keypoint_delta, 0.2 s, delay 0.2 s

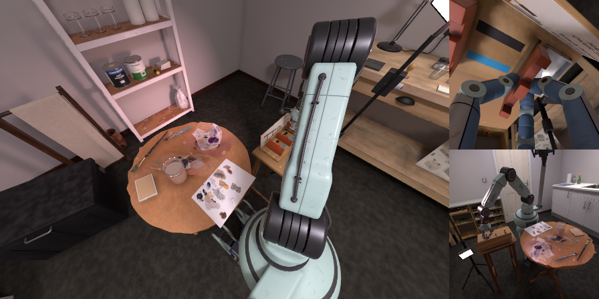R 392 610 581, 17 98 10, 68 -19 71, 7, tips 0 -14 147, 6 8 144, -6 8 144. Base. Head -45 55. Camera 665, 0 82 57, 100 0 0

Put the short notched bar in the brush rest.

R499511498505499506499500499t500522487i490482489m511483489 B500500500 E500500
